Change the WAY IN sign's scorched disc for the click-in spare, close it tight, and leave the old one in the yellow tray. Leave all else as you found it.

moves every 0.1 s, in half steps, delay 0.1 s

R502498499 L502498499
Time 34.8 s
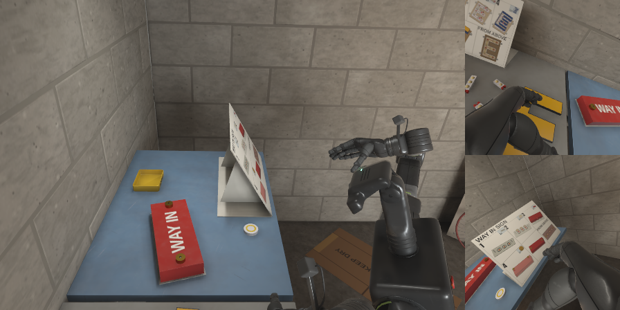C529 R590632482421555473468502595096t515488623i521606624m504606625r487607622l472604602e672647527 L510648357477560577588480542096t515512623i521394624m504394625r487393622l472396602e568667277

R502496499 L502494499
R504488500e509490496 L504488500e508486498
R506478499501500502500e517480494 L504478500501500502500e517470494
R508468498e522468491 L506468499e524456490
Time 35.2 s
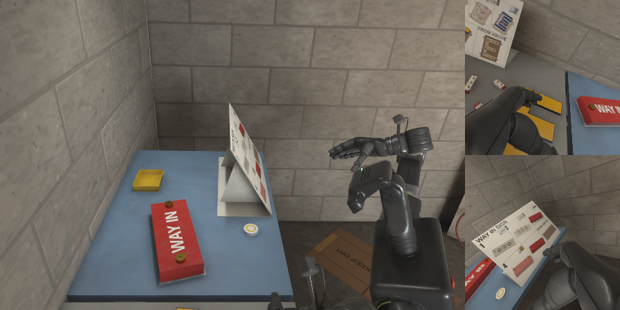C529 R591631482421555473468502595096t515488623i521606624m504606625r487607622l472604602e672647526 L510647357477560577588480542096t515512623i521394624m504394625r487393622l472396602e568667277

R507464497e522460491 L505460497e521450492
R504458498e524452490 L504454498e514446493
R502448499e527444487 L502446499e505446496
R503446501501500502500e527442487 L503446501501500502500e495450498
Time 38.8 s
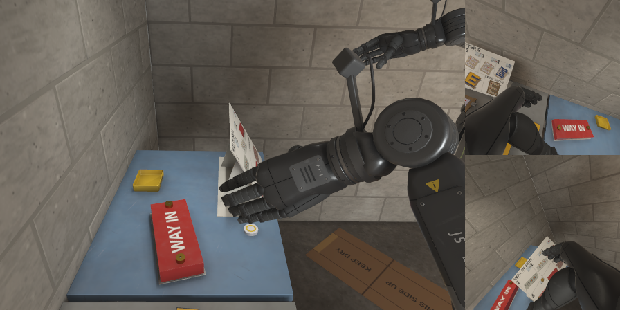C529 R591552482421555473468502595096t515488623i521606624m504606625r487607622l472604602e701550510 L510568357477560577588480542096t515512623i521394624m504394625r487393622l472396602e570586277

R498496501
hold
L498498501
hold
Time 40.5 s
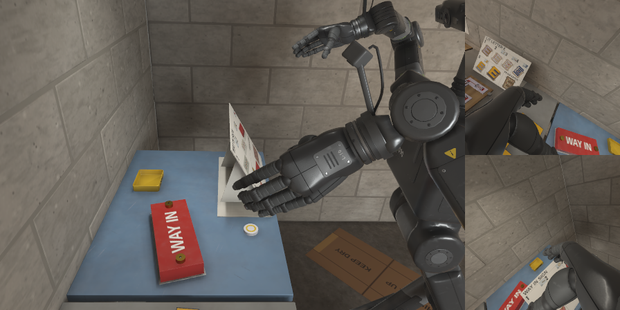C529 R554551505432555451442501581096t515488623i521606624m504606625r487607622l472604602e655549561 L513568362456560567572480566096t515512623i521394624m504394625r487393622l472396602e591586301

B544443568
B544442568
B544442569
B544443569
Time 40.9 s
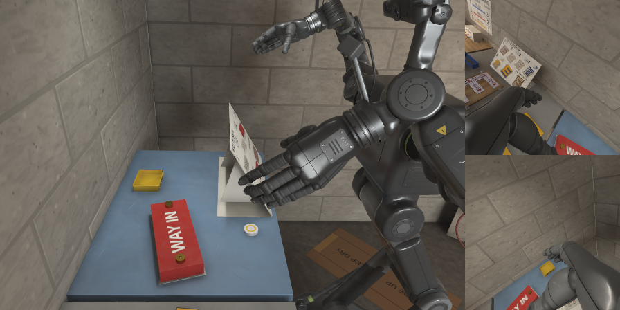C529 R525551515444555438427502568096t515488623i521606624m504606625r487607622l472604602e613549589 L514568367443560557558480579096t515512623i521394624m504394625r487393622l472396602e602586322

B542445566
B539448562
B537450559
B535454555
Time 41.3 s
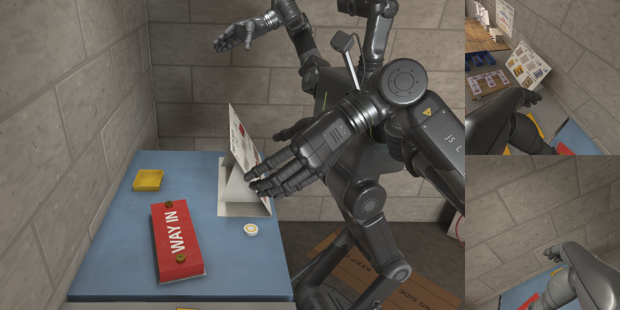C529 R495551519457555428415502552096t515488623i521606624m504606625r487607622l472604602e568549609 L513568371433560544541480589096t515512623i521394624m504394625r487393622l472396602e610586345

B531458550
B527463544
B523467538
B519474531
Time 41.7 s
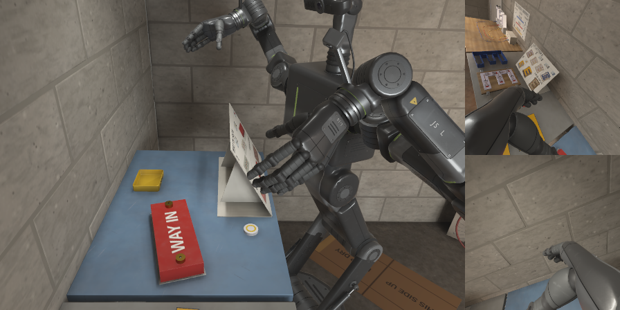C529 R474551518468555423408502540096t515488623i521606624m504606625r487607622l472604602e531549617 L513568374428560534528480594096t515512623i521394624m504394625r487393622l472396602e612586363

B514480523
B510486516
B505493508
hold
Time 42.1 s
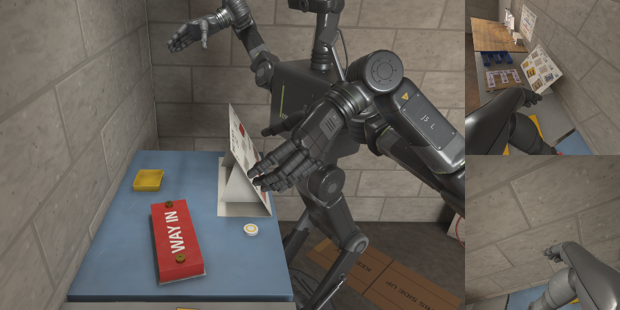C529 R464551516473555421406502534096t515488623i521606624m504606625r487607622l472604602e512549619 L512568375426560530522480595096t515512623i521394624m504394625r487393622l472396602e612586372

hold
hold
hold
hold
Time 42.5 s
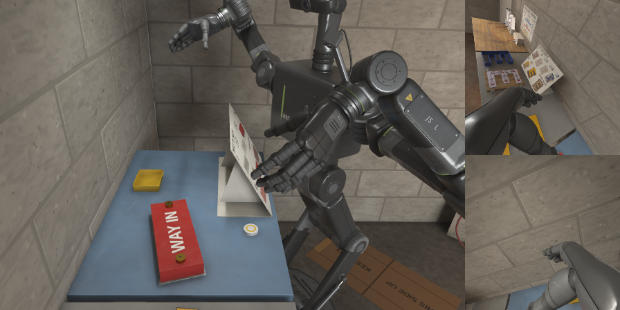C529 R465551515472555421406501534096t515488623i521606624m504606625r487607622l472604602e511549619 L513568375426560530522480595096t515512623i521394624m504394625r487393622l472396602e612586372

hold
E501510
E503536
E505569
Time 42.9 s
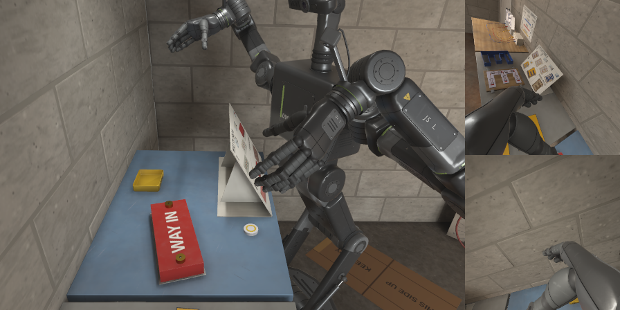C529 R465551516473555421406502534096t515488623i521606624m504606625r487607622l472604602e511549619 L513568375426560530522480595096t515512623i521394624m504394625r487393622l472396602e612586372

E508596
E509607
E508597
E505568
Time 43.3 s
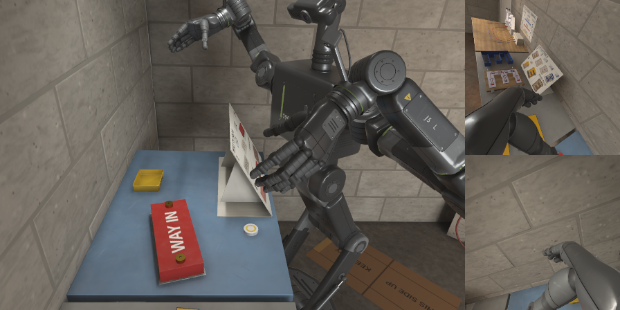C529 R465551516472555421406502534096t515488623i521606624m504606625r487607622l472604602e511549619 L513568375426560530522480595096t515512623i521394624m504394625r487393622l472396602e612586372

hold
hold
hold
hold
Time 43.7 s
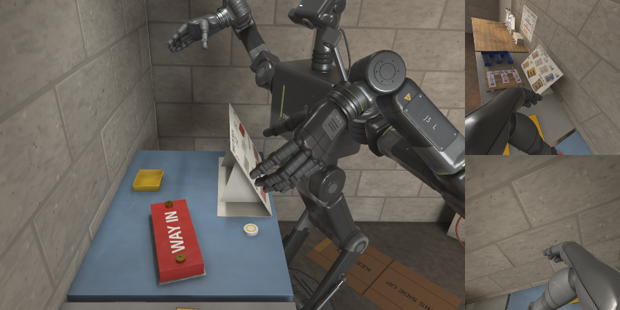C529 R465551516473555421406502534096t515488623i521606624m504606625r487607622l472604602e511549619 L513568375426560530522480595096t515512623i521394624m504394625r487393622l472396602e612586372

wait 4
Li501500500r500513502l500503502
Li502500500m501500500r501546492l502524507
Li502500500m502500500r502561468l506556494
Lr502549450l507561465
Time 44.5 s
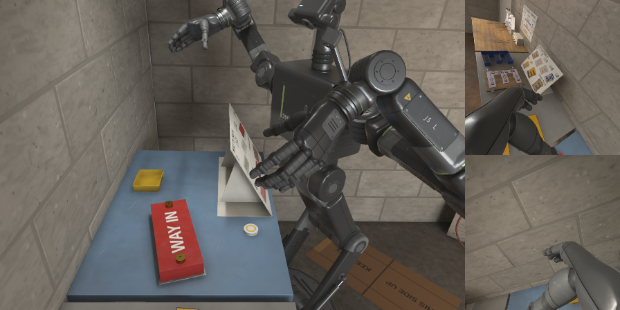C529 R465551516472555421406502534096t515488623i521606624m504606625r487607622l472604602e511549619 L513568375426560530522480595096t515512623i522395624m504394625r488412623l472403606e612586372

Lr502521458l504538454
Ll501509465
Ll500500488
Lr500500495l501499495
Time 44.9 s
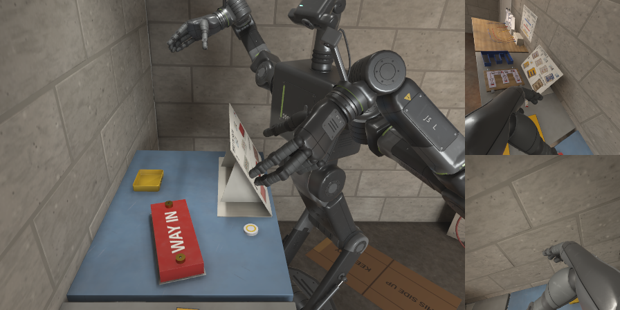C529 R465551516472555421406502534096t515488623i521606624m504606625r487607622l472604602e511549619 L513568375426560530522480595096t515512623i523394624m506394625r490460572l478462565e612586372

Lr500500498
Ri501500500r500487501l500497502 Lr500500498
Ri502500500m501500500r500460494l502476507 Lr500500498
Ri502500500m502500500r502439468l506444494
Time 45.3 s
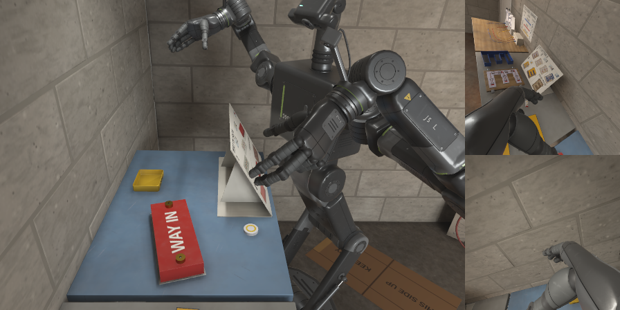C529 R465551516473555421406502534096t515488623i521606624m504606625r487604622l472604603e511549619 L513568375426560530522480595096t515512623i523394624m506394625r490460568l479461560e612586372

Rm502500500r503449451l507439465
Rr502476453l504462454
Rr501496474l501491465
Rl500501488
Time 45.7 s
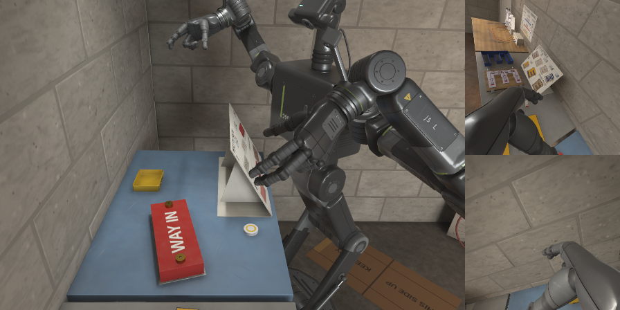C529 R465551516473555421406502534096t515488623i523606624m506606625r490540576l479537575e511549619 L513568375426560530522480595096t515512623i523394624m506394625r490460566l479461560e612586372

Rl500501496
Rl501500498
R498504499498498495500
R500510496493496487500e498508504
R502518492488494480500e497514505
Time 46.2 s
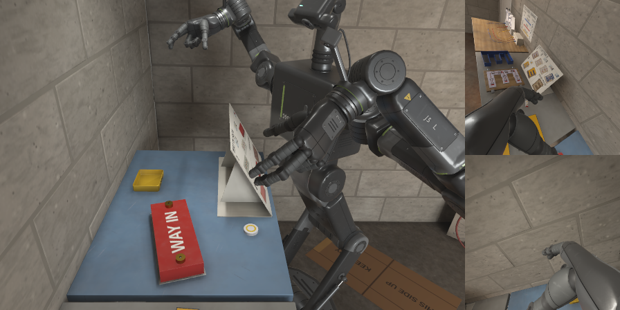C529 R465551516473555421406502533096t515488623i523606624m506606625r490540566l479539561e511550619 L513568375426560530522480595096t515512623i523394624m506394625r490460566l479461560e612586372

R503522490485492474500l500501499e496518507
R507524488480490466500e493524508
R511524483475488459500e491528509
R516524479468486451500e488534509
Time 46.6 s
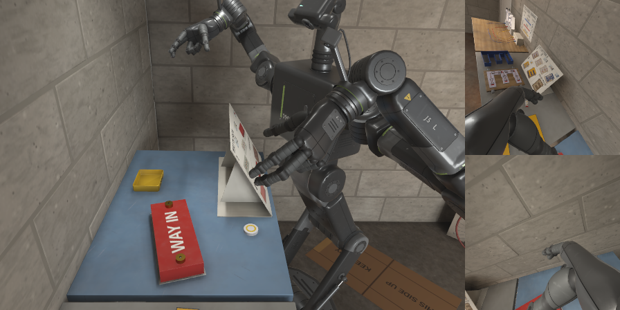C529 R467555513487550414406522527096t515488623i523606624m506606625r490540566l479539560e510553620 L513568375426560530522480595096t515512623i523394624m506394625r490460566l479461560e612586372

R518520476462486445500e486538508
R519512474457484440500e483544507
R518502471452484433500e480548507
R514490471447484426500e476550503
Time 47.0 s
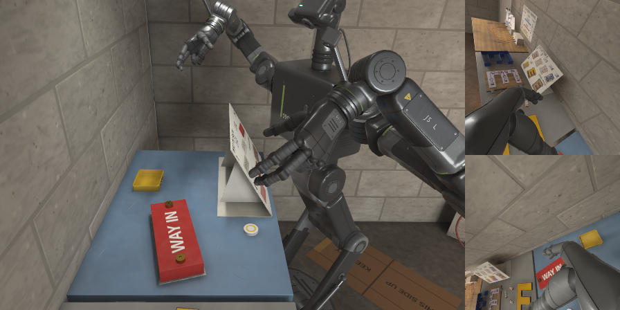C529 R471558508509527404419558508096t515488623i523606624m506606625r490540566l479539560e507560622 L513568375426560530522480595096t515512623i523394624m506394625r490460566l479461560e612586372

R508478473443486421500e472554501
R495470475440488417500e468556496
R480464478439492412500e467554494
R462464482440494406500
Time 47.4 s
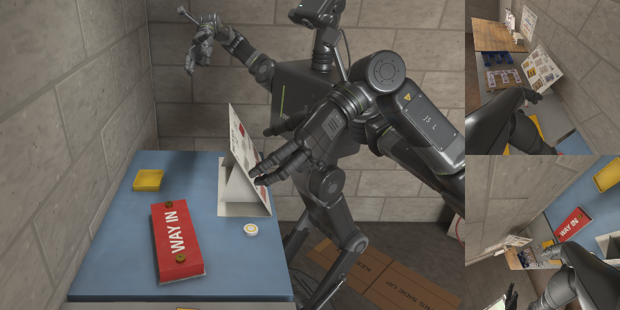C529 R474553503521480404459587473096t515488623i523606624m506606625r490540566l479539560e502570623 L513568375426560530522480595096t515512623i523394624m506394625r490460566l479461560e612586372

R442470485443498401500
R424484484447500396500
R409504480454504393500e457550474 Le501500498
R398530474461506392500e453546470
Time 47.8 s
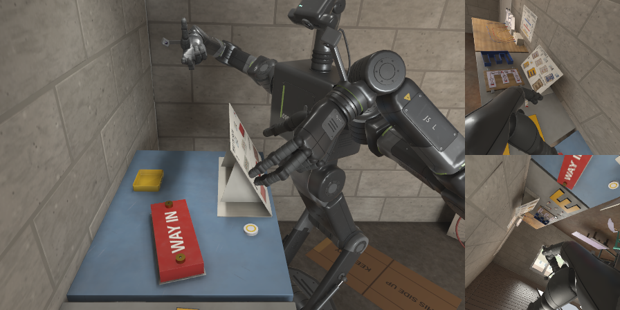C529 R463546501493438422517576438096t515488623i523606624m506606625r490540566l479539560e495581620 L513568375426560530522480595096t515512623i523394624m506394625r490460566l479461560e612586372

R396556466471508391500e454536468
R399584456480508391500e454534464 Le503498499
R411610450488508391500e454530459
R429634443499508393500e457526458
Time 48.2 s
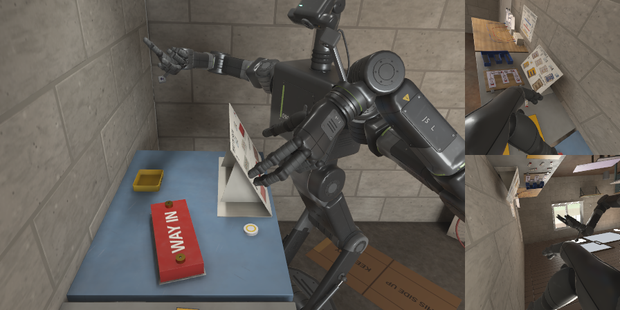C529 R441556495444445438555531423096t515488623i523606624m506606625r490540566l479539560e485589613 L512568375426560530522480595096t515512623i523394624m506394625r490460566l479461560e611587372

R451652439509506396500
R473662440517506402500e460516456
R497668444523504408500e461512454
R518668450529502413500e463506455
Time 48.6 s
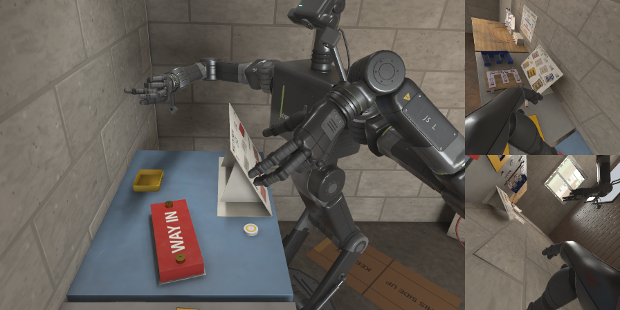C529 R428586484419497441559491420096t515488623i523606624m506606625r490540566l479539560e477593605 L512568375426560530522480595096t515512623i523394624m506394625r490460566l479461560e612586372

R534658462532502420500e467502457
R548646474534502430500e471498461
R556634485534502437500e474496461
R557616495535500444500e476494464
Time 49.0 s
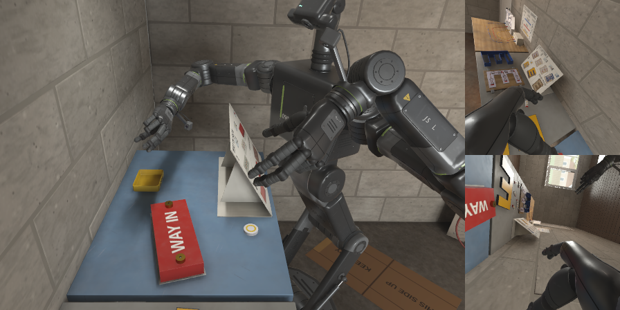C529 R434620475432551448548478415096t515488623i523606624m506606625r490540566l479539560e470595597 L512568375426560530522480595096t515512623i523394624m506394625r490460566l479461560e612586372

R555598503533498452500e479490468
R554584509529498459500e482492470
R546564511525500466500e486492476
R539550512521500473500e488492480
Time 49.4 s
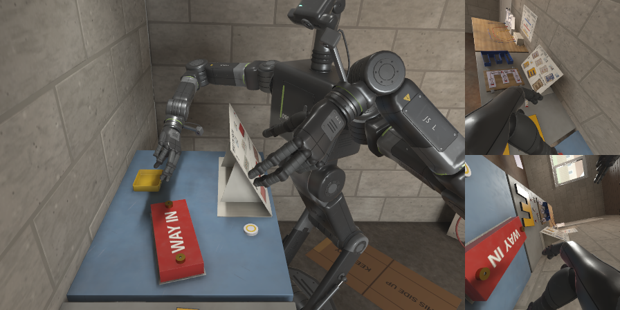C529 R446643476455581462541481411096t515488623i523606624m506606625r490540566l479539560e466593590 L512568375426560530522480595096t515512623i523394624m506394625r490460566l479461560e612586372

R528536511518500480500
R520522509511500488500
R511510504506500494500
hold
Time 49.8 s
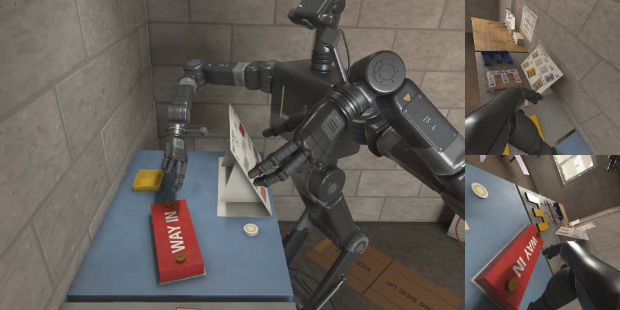C529 R453651478468590472539486409096t515488623i523606624m506606625r490540566l479539560e464592587 L512568375426560530522480595096t515512623i523394624m506394625r490460566l479461560e612586372

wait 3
R499498502
R498496504
hold
hold
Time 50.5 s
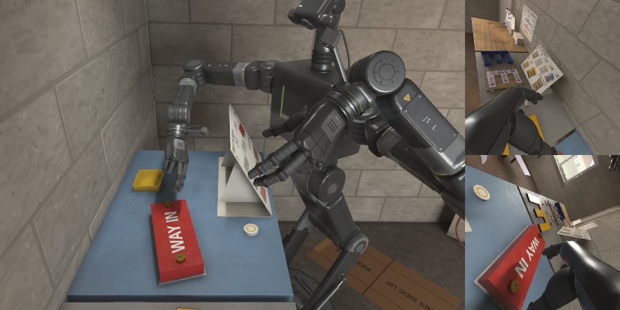C529 R453651478468591473539487409096t515488623i523606624m506606625r490540566l479539560e464592587 L512568375426560530522480595096t515512623i523394624m506394625r490460566l479461560e612586372

hold
L493508508488510498500t500497501i500506501m500503500
L485520515475522496500t500492501i500511501m500508500
L477534522462536491500t500488501i501514501m500512500
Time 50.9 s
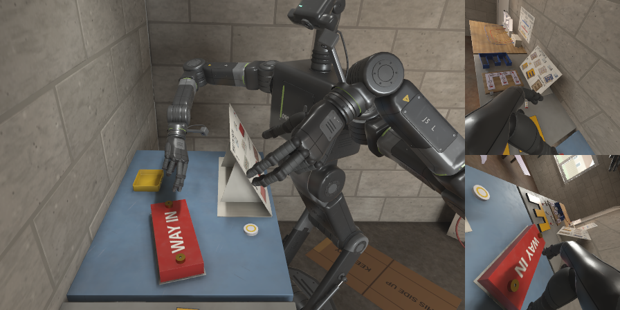C529 R453651478468591473539487409096t515488623i523606624m506606625r490540566l479539560e464592587 L512569375427562530526484595096t515511623i523398625m506396625r490460566l479461560e612586372

L472542526455544491500t500488500i501512500m500512500
L470546529450548491500t500489500i500511500m500512500
L469548531450548491500t500488500i500511500m500512500
L469548531449550493500t500486500i500511500m500512500
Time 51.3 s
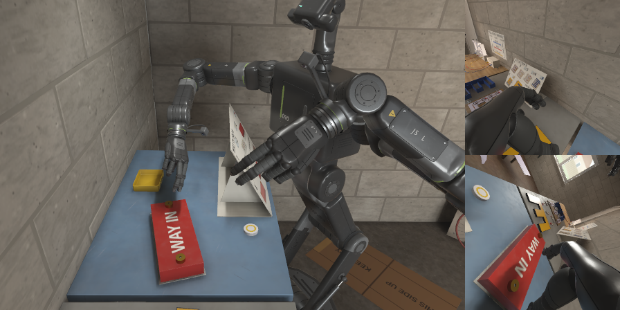C529 R453651478468591473539487409096t515488623i523606624m506606625r490540566l479539560e464592587 L507578380440575528553510584068t515496624i524415626m506411625r490460566l479461560e615587373

L468550530449552493500t500489500i500505500m500511500
L469552531451552494500t500496500i500504500m500505500
L469554531453552495500t500497500m500503500
L468556533453552495500t500494499i500505499m500503499r500499499l500500499
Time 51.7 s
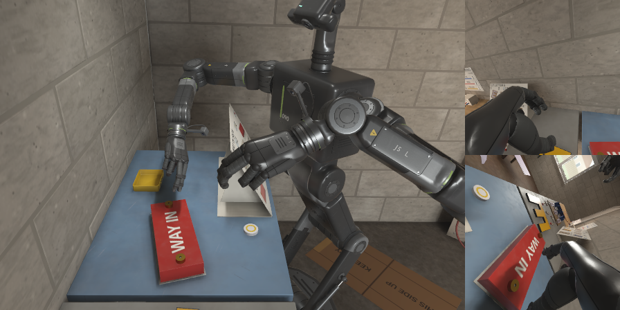C529 R453651478468591473539487409096t515488623i523606624m506606625r490540566l479539560e464592587 L501589386453586520578531554047t515484624i524423626m506422625r490460566l479461560e613590372

L468558533453554495500t500499500i500501500m500501500l500499500
L468558533455554496500i500499500
L468558533456556497500
L470562534456558497500t500501500r500500501
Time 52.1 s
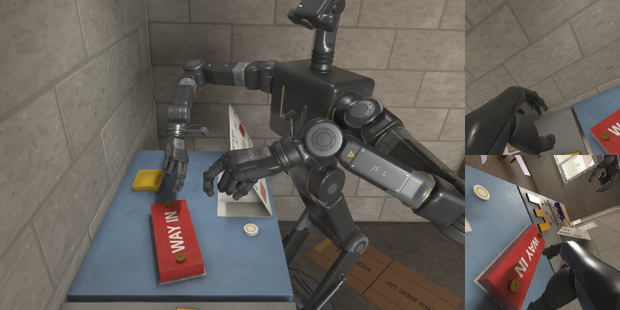C529 R453651478468591473539487409096t515488623i523606624m506606625r490540566l479539560e464592587 L495601391460592507592539511043t515482624i524424625m506424625r490459566l479461560e608595372

L470562534456558497500l500501500
L471564532459558496500
L470566534459560496500
L468566533461562497500
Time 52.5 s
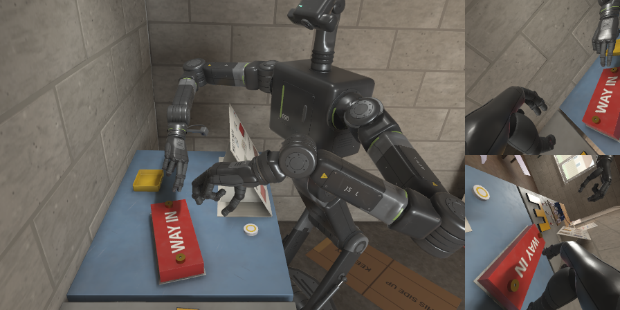C529 R453651478468591473539487409096t515488623i523606624m506606625r490540566l479539560e464592587 L489614397464593496587533464044t515483624i524424625m506424625r490460566l478461560e599602371

L468566533462562498500
L470568534463562496500
R502498501 L471570532464562494500
L471572532466564495500
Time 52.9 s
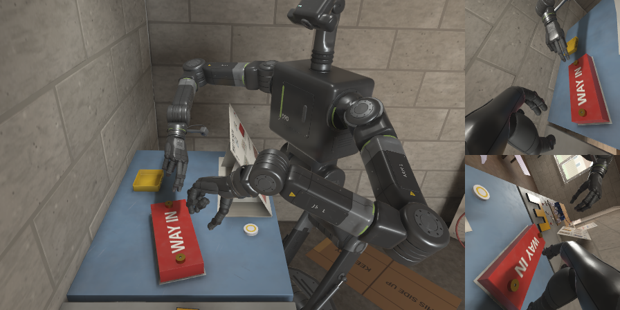C529 R453651478468591473539487409096t515488623i523606624m506606625r490540566l479539560e464592587 L483628404462592488564516425044t515483624i524424625m506424625r490460566l478461560e588610373

L471570532469564494500
L470572534469564494500
L469572531472564494500
L470574529473564492500
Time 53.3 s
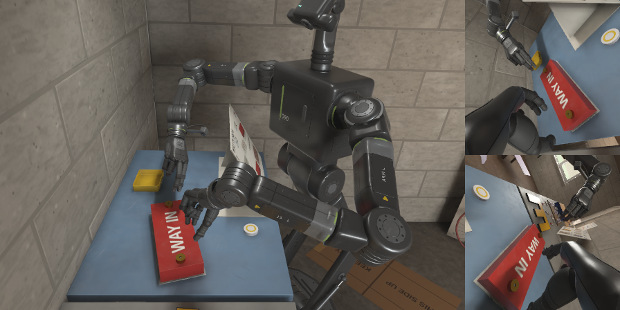C529 R453651478468591473539487409096t515488623i523606624m506606625r490540566l479539560e464592587 L477642410460590486526496403044t515483624i524424625m506424625r490460566l478461560e574615376

L473568529474560493500
L477558526479552493500e437500523
L483542518484538496500e454498518
L493522510492522498500
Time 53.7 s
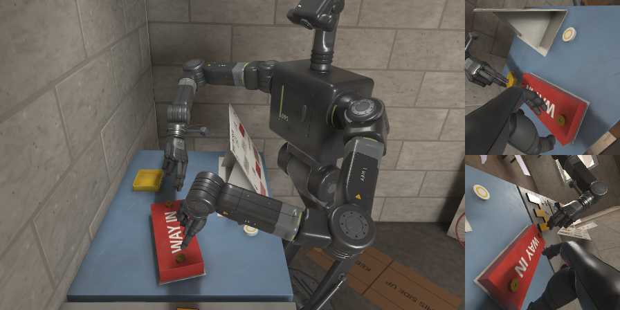C529 R453651478468591473539487409096t515488623i523606624m506606625r490540566l479539560e464592587 L471656415459590487487480403044t515483624i524424625m506424625r490460566l478461560e560618381

hold
hold
hold
hold
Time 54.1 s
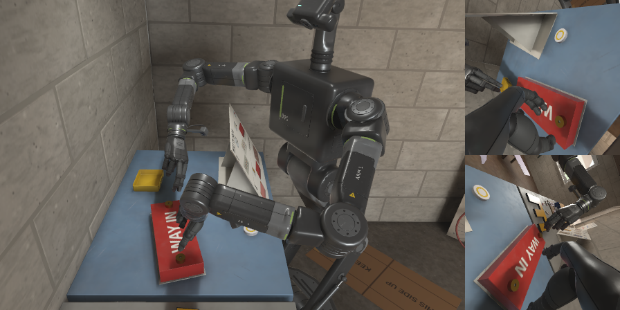C529 R453651478468591473539486409096t515488623i523606624m506606625r490540566l479539560e464592587 L471658416459590488481478404044t515483624i524424625m506424625r490460566l478461560e556617383

hold
hold
L504496500
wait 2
L502498501
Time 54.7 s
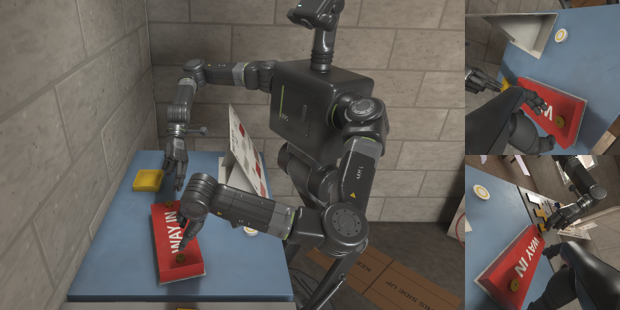C529 R453651478468591473539486409096t515488623i523606624m506606625r490540566l479539560e464592587 L471657416458590488481478404044t515483624i524424625m506424625r490460566l478461560e557617383

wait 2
R500502500502500496500t500505501i500491501m500494500 L500500500500500496500
R499506497506500494500t500511501i500486501m500489500 L497502501502500492500
R497510496507500490500t500511501i501486500m500488500 L496504500504500489500
R496512495509500491500t500512500i501489500m500488500 L494506499505500487500
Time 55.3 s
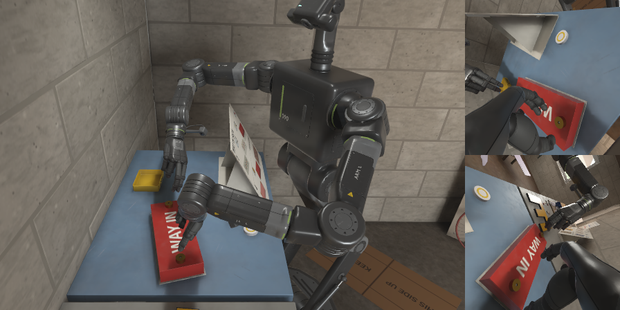C529 R453652478471592475538487409086t515496624i523594625m506598625r490540566l479539560e464592586 L471658416462592489480480404044t515483624i524424625m506424625r490460566l478461560e555617383

R495516497510500490500t500512500i500488500m500488500 L494508499504500484500
R495516497511500488500t500512500i500487500m500488500 L493508501504500484500
R495518497512500486500t500513500i500495500m500488500 L494508499504500484500
R496516495511500488500t500504500i500496500m500495500 L496508500504500484500
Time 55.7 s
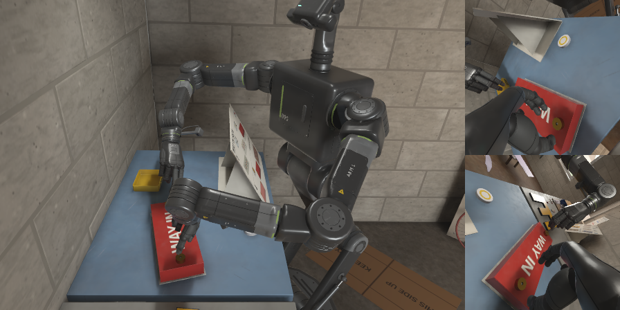C529 R451656477478596482538491408056t515510624i524579625m506583625r490540566l479539560e462593583 L469660416472596492478485404044t515483624i524424625m506424625r490460566l478461560e550617386

R496516495511500488500t500503500i500498500m500495500 L495508502504500484500
R496516495511500488500t500503500 L493508501505500482500
R493518496511500488500t500509499i500496500m500495499r500500499l500500499 L493508501505500482500
R493518496511500488500t500501500i500499500m500499500r500500499l500499500 L493508501506500485500
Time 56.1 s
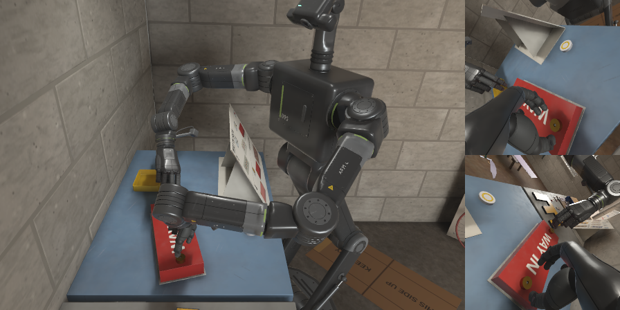C529 R451660477487599489537495407046t515516624i524577625m506577625r490540566l479539559e460594578 L468662416483598495477491403044t515483624i524424625m506424625r490460566l478461560e543616390

R494516494511500488500t500506499i500497499m500497499 L493510501506498485500
R496516495511500488500t500498500i500501500m500501500r500500501l500500501 L496510500504498484500
R496520495510500490500i500502500e493504471 L496512500503500486500
R496522498507500490500 L496514500502500488500
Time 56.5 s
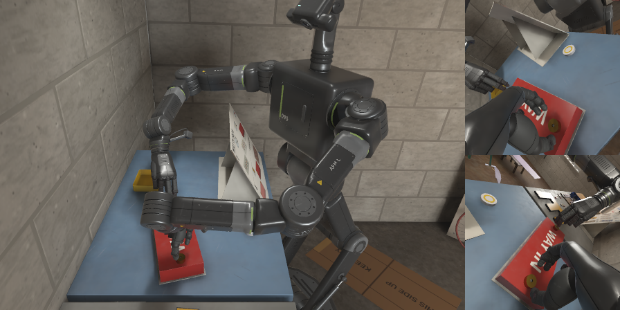C529 R449664476496600496537498407040t515520624i524575625m506575625r490540566l478539560e459596572 L467665416494600498477497403044t515483624i524424625m506424625r490460566l478461560e537615394

R499524497506500494500 L497518501503500490500
R501524498 L500522500
R503522499501500498500 L502522501501500498500
R502518501 L503520499
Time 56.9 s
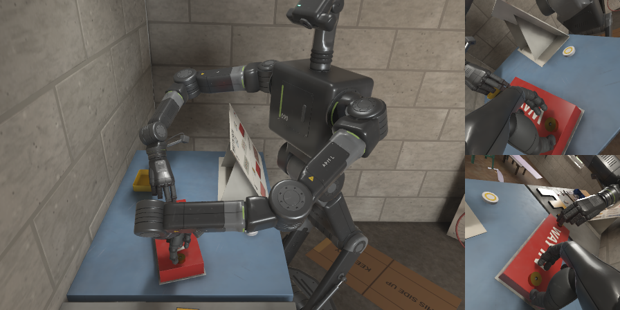C529 R449669476500600500537500407044t515518624i524577625m506576625r490540566l478539560e458598569 L466669416500600500477500403044t515483624i524424625m506424625r490460566l478461560e532614399

R502510501
hold
hold
hold
hold
